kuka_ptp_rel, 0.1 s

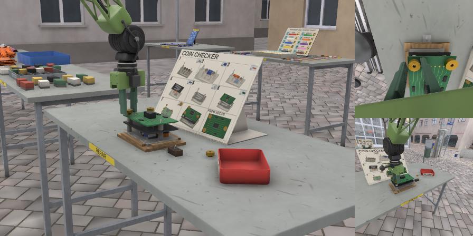R joints -11 38 103 0 39 87, 828 154 932, 0 0 -100, 97 25 0, 32. Torso joints 603. Base. Camera 264 -1069 1245, 51 83 -24, 85 -52 0

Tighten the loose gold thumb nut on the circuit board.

PTP_REL {A1 0.00, A2 -0.01, A3 0.00, A4 0.01, A5 -0.02, A6 -8.49}
